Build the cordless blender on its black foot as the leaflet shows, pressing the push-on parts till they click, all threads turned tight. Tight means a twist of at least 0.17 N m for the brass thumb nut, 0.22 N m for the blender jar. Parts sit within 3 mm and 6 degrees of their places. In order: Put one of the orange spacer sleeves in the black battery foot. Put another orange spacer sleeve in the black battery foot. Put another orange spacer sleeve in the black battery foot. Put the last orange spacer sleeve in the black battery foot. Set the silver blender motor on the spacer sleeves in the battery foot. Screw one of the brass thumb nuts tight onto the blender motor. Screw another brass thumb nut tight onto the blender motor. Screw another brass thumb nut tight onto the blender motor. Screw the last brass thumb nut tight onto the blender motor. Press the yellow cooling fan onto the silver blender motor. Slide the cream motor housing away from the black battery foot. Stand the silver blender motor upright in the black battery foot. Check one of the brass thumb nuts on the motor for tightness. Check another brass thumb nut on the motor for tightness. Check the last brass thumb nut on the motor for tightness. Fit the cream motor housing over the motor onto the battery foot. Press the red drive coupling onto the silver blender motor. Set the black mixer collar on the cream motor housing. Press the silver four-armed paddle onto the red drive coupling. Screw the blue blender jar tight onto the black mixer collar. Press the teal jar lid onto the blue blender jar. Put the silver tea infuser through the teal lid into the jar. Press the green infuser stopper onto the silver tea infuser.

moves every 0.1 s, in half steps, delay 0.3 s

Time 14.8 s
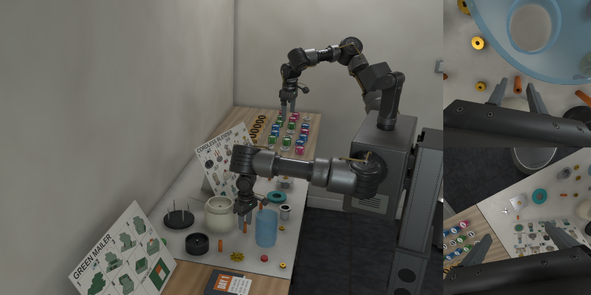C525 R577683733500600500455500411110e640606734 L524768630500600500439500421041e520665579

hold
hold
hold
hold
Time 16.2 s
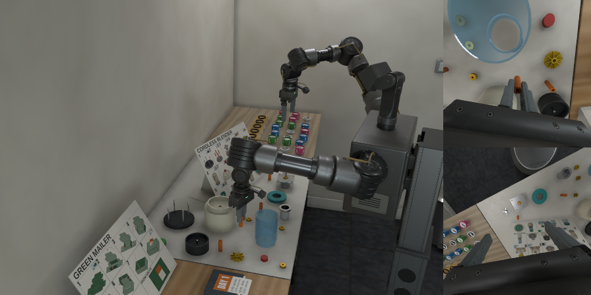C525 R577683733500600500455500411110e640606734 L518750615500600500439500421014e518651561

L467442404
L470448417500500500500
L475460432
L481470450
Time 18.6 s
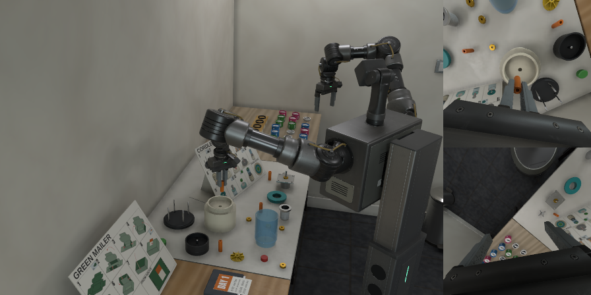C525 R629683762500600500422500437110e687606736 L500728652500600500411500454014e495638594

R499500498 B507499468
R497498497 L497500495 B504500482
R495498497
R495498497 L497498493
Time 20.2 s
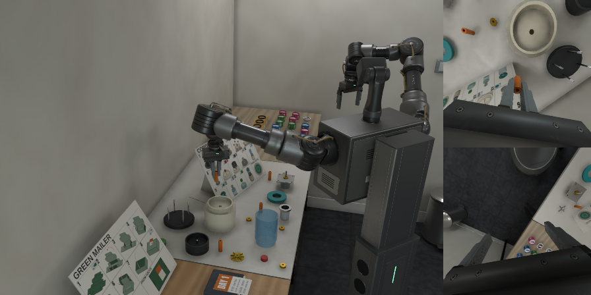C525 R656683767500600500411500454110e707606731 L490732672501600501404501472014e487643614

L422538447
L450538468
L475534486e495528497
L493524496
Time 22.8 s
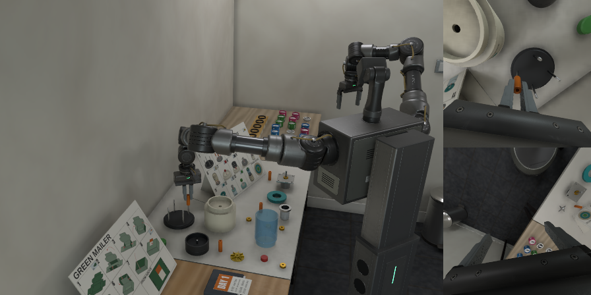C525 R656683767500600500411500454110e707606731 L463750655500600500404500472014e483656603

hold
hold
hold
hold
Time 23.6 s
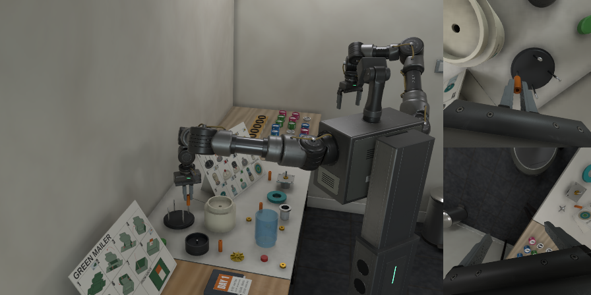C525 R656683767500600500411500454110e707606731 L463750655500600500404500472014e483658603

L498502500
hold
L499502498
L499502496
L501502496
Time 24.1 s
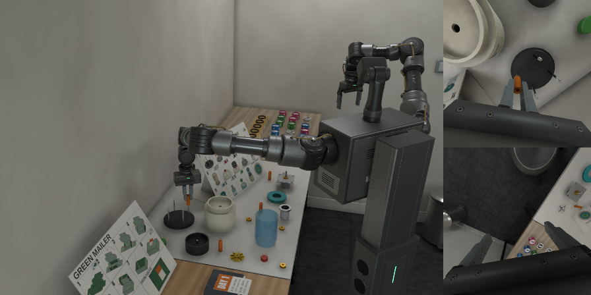C525 R656683767500600500411500454110e707606731 L463750656500600500404500472014e483658603

L502502499
L504500501
L503500503
L501500504
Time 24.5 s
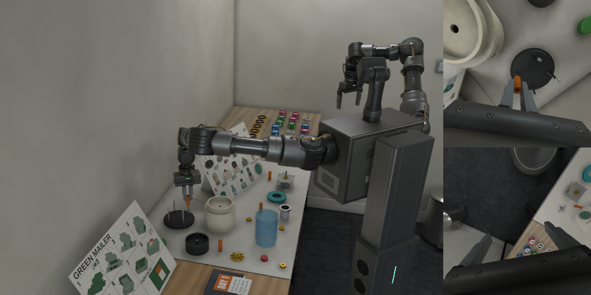C525 R656683767500600500411500454110e707606731 L463751655500600501404500472014e483658602

L501502504
L500502502
L500502500
hold
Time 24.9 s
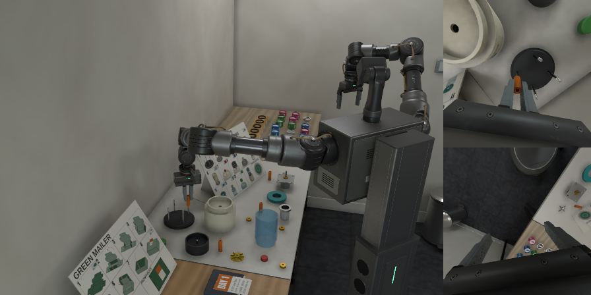C525 R656683767500600500411500454110e707606731 L463751655500600500404500472014e483658603

hold
hold
L500516500
L500532500
L500546500
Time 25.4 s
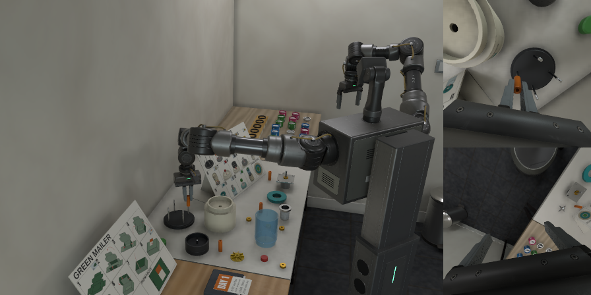C525 R656683767500600500411500454110e707606731 L463751655500600500404500472014e483658603

L500548500e498530508
L500542498e499530504
L500530498
L500516498
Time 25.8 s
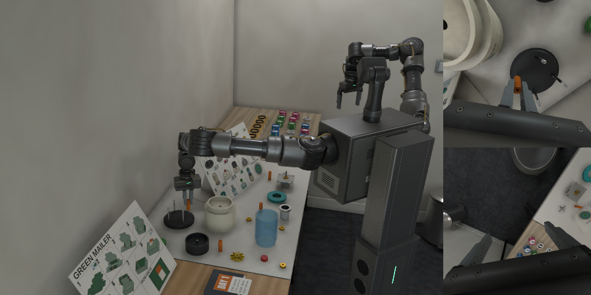C525 R656683767500600500411500454110e707606731 L463758656500600500404500472014e483660604

hold
hold
hold
L500500500500500500522
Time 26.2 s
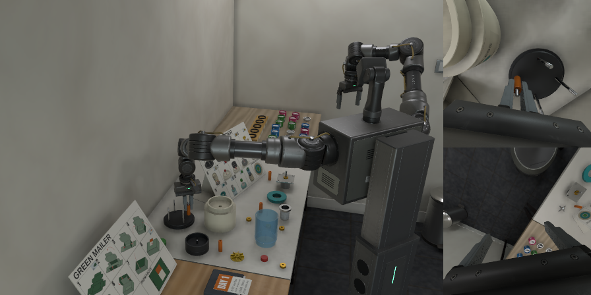C525 R656683767500600500411500454110e707606730 L463763655500600500404500472014e483665605

hold
hold
hold
hold
hold
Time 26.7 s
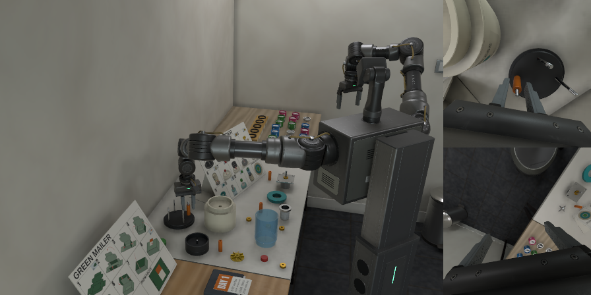C525 R656683767500600500411500454110e707606730 L463763655500600500404500472036e483665605

L500470500
L504440501
L524414512500502500500
L551414520498504500500
L586426537498506500500
L608448546498506500504e504468526
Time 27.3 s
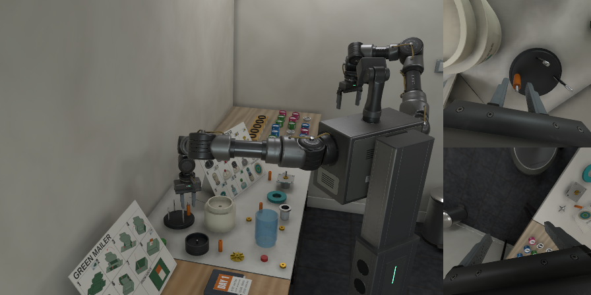C525 R656683767500600500411500454110e707606731 L463756655500600500404500472036e483661602

L626464551500508500500e507464541
L628476549500508500500e511462558
L636486541500508500500e512470562
L639498531499506498500e512484569
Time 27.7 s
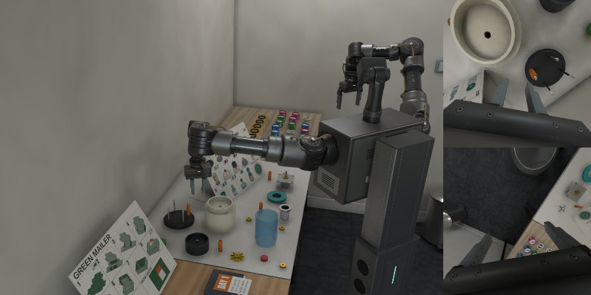C525 R656683767500600500411500454110e707606730 L477744661500600500403500475036e483657604

L639510519500506498500e514494569
L640522509500508498500e518500578
L638532498500508498500
L633538493499508498500
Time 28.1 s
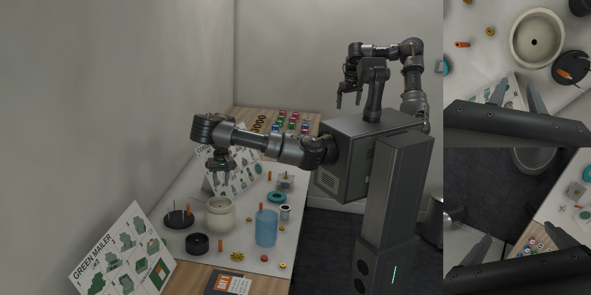C525 R656683767500600500411500454110e707606731 L502741669499600500402499480040e485651615

L624546490499506498500
L603548492500506498500
L573546495500504498500
L544542496
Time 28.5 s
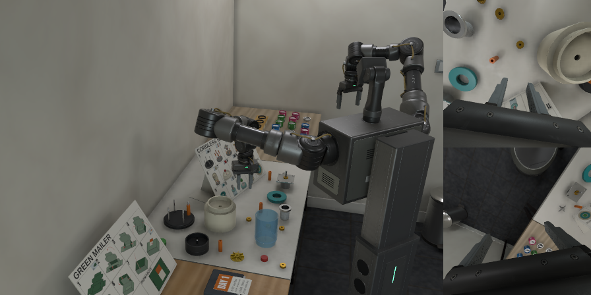C525 R656683767500600500411500454110e707606731 L528746670499600500401499485040e489652631

L519530496
L507518497
hold
hold
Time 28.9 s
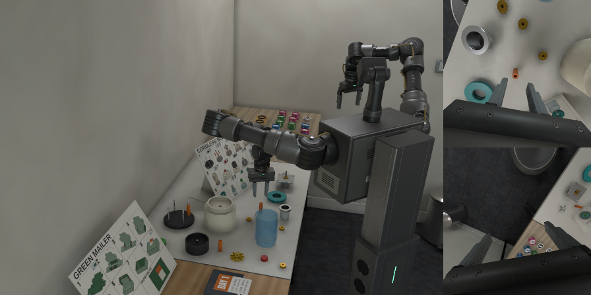C525 R656683767500600500411500454110e707606731 L543755669500600500401499487040e494659646

hold
L500516500e503508505
L500532500e503522507
L500546498e504534509
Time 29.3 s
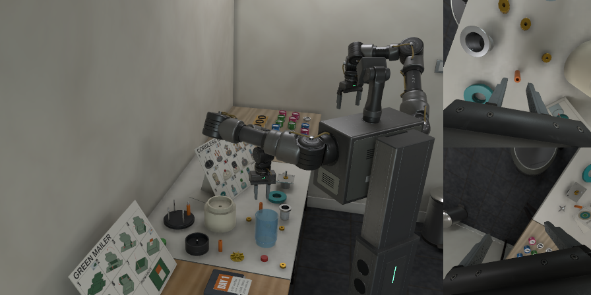C525 R656683767500600500411500454110e707606731 L544757669500600500401500487040e495661647

L498546500
L499540498
L500528500
L500518498
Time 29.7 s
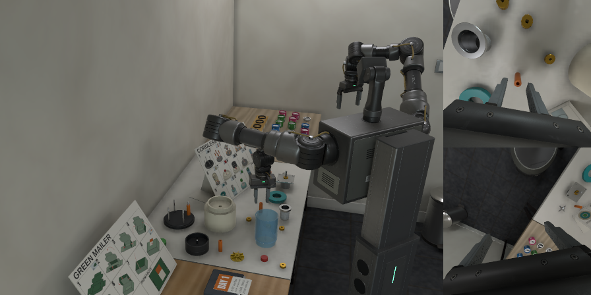C525 R656683767500600500411500454110e707606731 L544763669500600499401500487040e495664648

hold
hold
L500498500500500500460
hold
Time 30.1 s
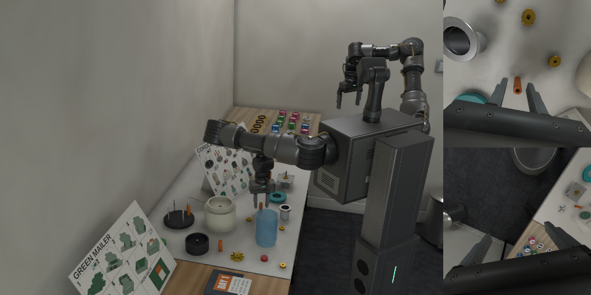C525 R656683767500600500411500454110e707606730 L544768668500600500401500488040e495669648

hold
L500500500
hold
hold
hold
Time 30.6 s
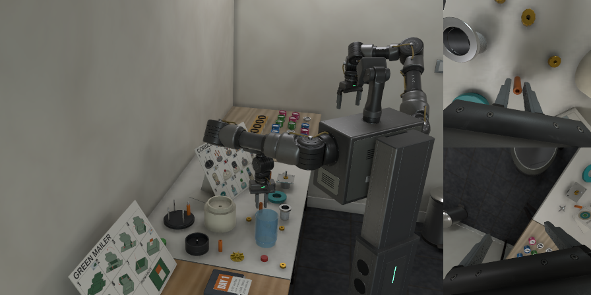C525 R656683767500600500411500454110e707606730 L544768668500600500401500488018e495669648

hold
L493474503
L481446504
L449430506
L420434510
L390442515e466450412
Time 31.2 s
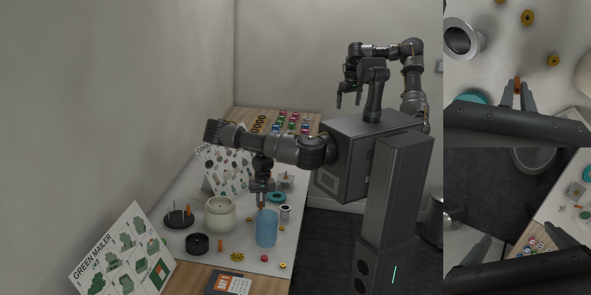C525 R656683767500600500411500454110e707606730 L543766669500600500401500488014e495669647

L379448516e473458415
L373452515e478464421
L372452513
L372454502
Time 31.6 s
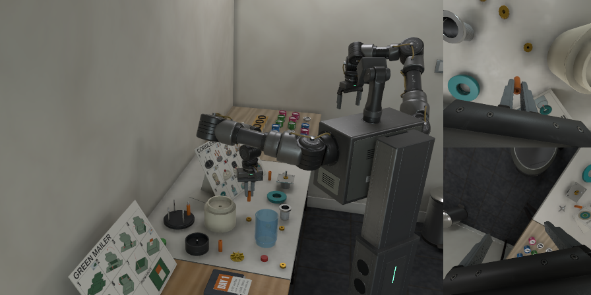C525 R656683767500600500411500454110e707606731 L527753671500600500401500488014e489658635

L372458486
L375466462
L378472442e490496422
L389480422e492500414
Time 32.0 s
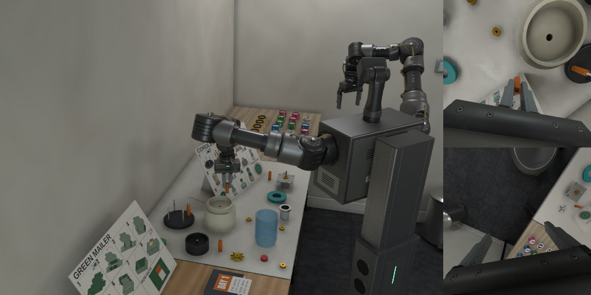C525 R656683767500600500411500454110e707606730 L503744672501600500401501488014e486653620

L396484409e495506410
L401490405e498512413
L409494406
L419504417
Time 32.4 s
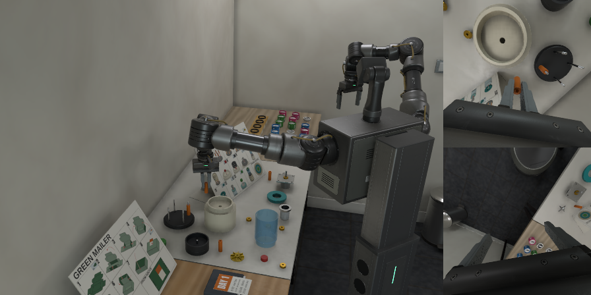C525 R656683767500600500411500454110e707606731 L478739658501600500401501488014e484652601

L432514430
L455526454
L476530478
L493524494
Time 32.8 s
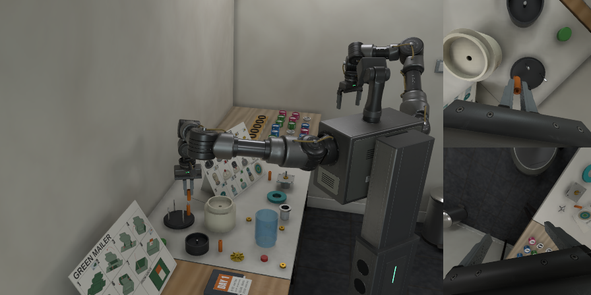C525 R656683767500600500411500454110e707606731 L463739644501600500401501488014e484655590

L500514500
L502506500
hold
hold
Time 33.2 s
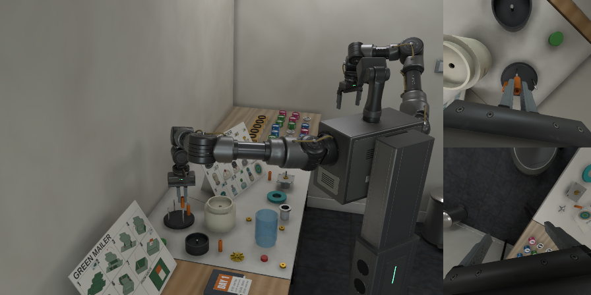C525 R656683767500600500411500454110e707606731 L459744639500600500401500488014e484658587

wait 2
L500502500
L500506500
L500512498
L500514498
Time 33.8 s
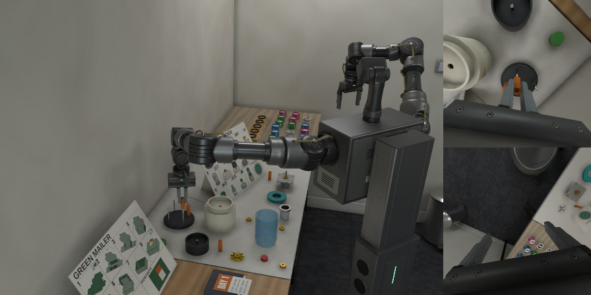C525 R656683767500600500411500454110e707606731 L459744639500600500401500488014e484658587

L500514498
L500512500
L500512500
L500512500
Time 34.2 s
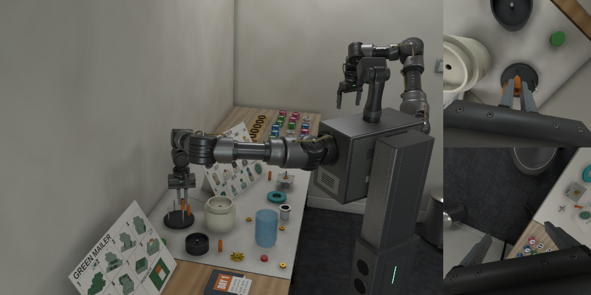C525 R656683767500600500411500454110e707606731 L459746639500600500401500488014e484659587

L500512500
L500512500
L500512500
L500512500
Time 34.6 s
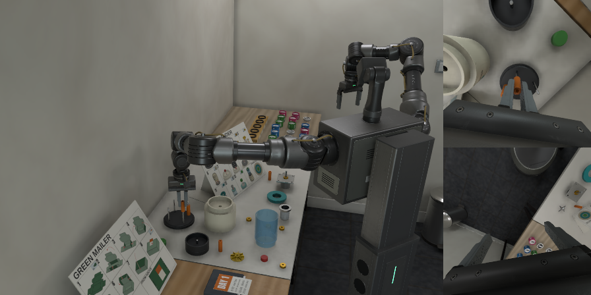C525 R656683767500600500411500454110e707606731 L459749639500600500401500488014e484660588

L500512500
L500508500
hold
hold
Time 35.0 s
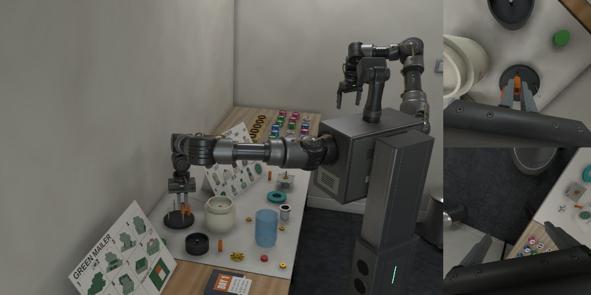C525 R656683767500600500411500454110e707606731 L459751639500600500401500488014e483661588

hold
L500516500
L500532500
L500544498
L500544500
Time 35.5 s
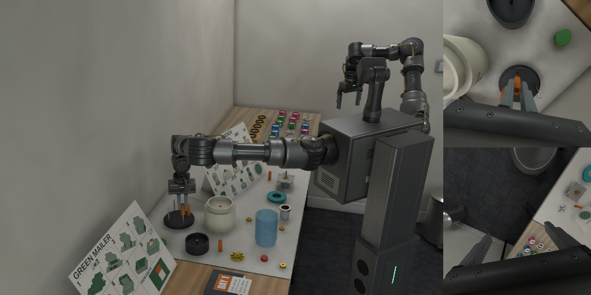C525 R656683767500600500411500454110e707606731 L459752639500600500401500488014e483661589

L500538500
L502528500
L502516500
hold
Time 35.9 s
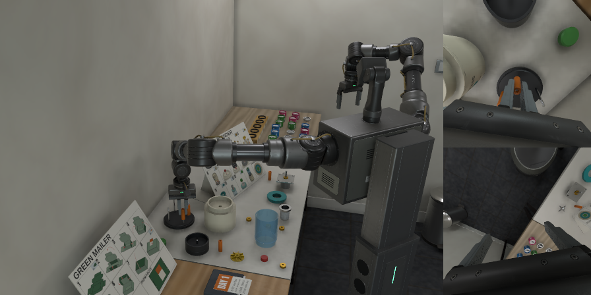C525 R656683767500600500411500454110e707606731 L459759639500600499401500488014e483663590

L500500500
hold
hold
L500500500500500500522
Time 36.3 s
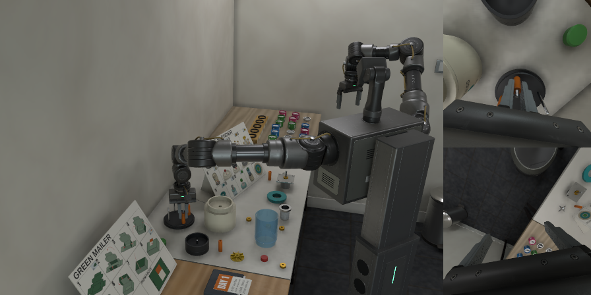C525 R656683767500600500411500454110e707606731 L459763639500600500401500488014e483665591

hold
hold
hold
hold
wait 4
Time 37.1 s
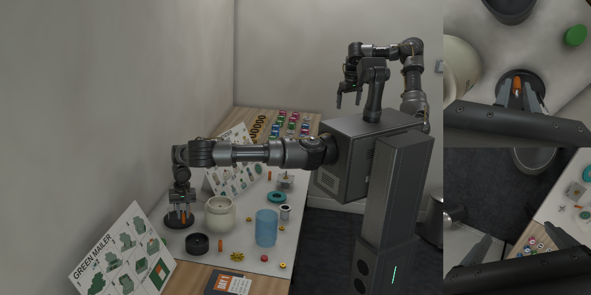C525 R656683767500600500411500454110e707606731 L459763639500600500401500488032e483665591

hold
L500472500
L500442498
L501414486502494500500
L506416466500486500500
L517464436500478500500
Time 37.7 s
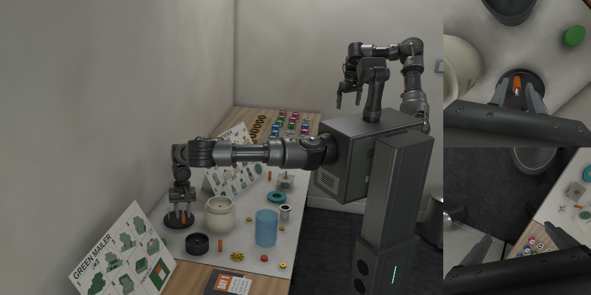C525 R656683767500600500411500454110e707606731 L459760639500600500401500488036e483664591

L532518411498474500504
L544546391500470500500
L551536391500472500500
L550512411500476500500
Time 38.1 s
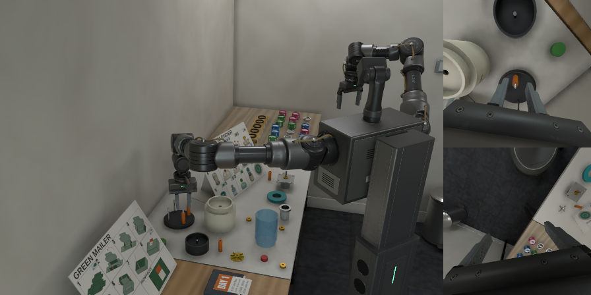C525 R656683767500600500411500454110e707606731 L461749631500600500402500478036e485662581

L544492436500482500500
Re502500500 L537482455500486498500e527504449
L536480459499486498500e523490454
Re501500502 L560486457498482500500e528476451
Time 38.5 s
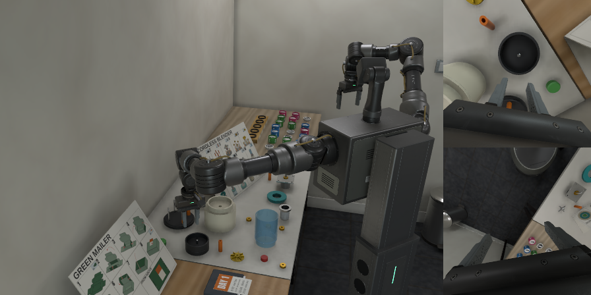C525 R656682767500600500411500454110e707606731 L470754612499600500408500461040e491670560

Re500502502 L592490458500476500500e533472446
L610500462500476500500e534466451
L603508471500476498500e525466463
L578522482500484498500e513472487
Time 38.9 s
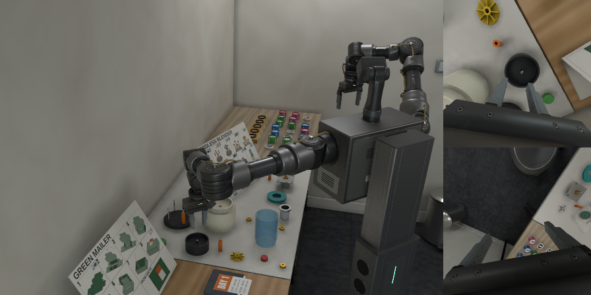C525 R656683767500600500411500454110e708606731 L479751605499600500412500452040e496670551

L550534489500490498500e503478497
L524532495
L507518497
L502508499
